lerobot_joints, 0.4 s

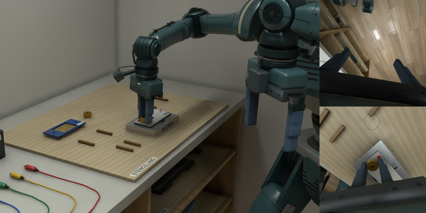R joints 43 79 -53 121 77 -86 -151, 352 -356 55, 1 -1 -100, 19 -98 1, 28. L joints 117 63 -96 126 -69 97 -116, 342 238 245, 0 0 -100, 0 100 0, 110. Torso joints 411. Base. Camera 819 887 567, -36 -87 -34, -93 37 2
{"right_j1.pos": 42.7, "right_j2.pos": 79.3, "right_j3.pos": -53.5, "right_j4.pos": 121.4, "right_j5.pos": 77.2, "right_j6.pos": -85.5, "right_j7.pos": -151.1, "right_grip.pos": 26, "left_j1.pos": 117.3, "left_j2.pos": 62.7, "left_j3.pos": -96.2, "left_j4.pos": 125.6, "left_j5.pos": -69.3, "left_j6.pos": 97.4, "left_j7.pos": -116.4, "left_grip.pos": 100, "t1.pos": 411.4, "forward.pos": 0.0, "left.pos": 0.0, "turn_left.pos": 0.0}

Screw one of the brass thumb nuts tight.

{"right_j1.pos": 41.0, "right_j2.pos": 79.0, "right_j3.pos": -51.5, "right_j4.pos": 121.2, "right_j5.pos": 77.3, "right_j6.pos": -85.8, "right_j7.pos": -110.2, "right_grip.pos": 15, "left_j1.pos": 117.3, "left_j2.pos": 62.7, "left_j3.pos": -96.2, "left_j4.pos": 125.6, "left_j5.pos": -69.3, "left_j6.pos": 97.4, "left_j7.pos": -116.4, "left_grip.pos": 100, "t1.pos": 411.4, "forward.pos": -0.1, "left.pos": 0.0, "turn_left.pos": 0.0}
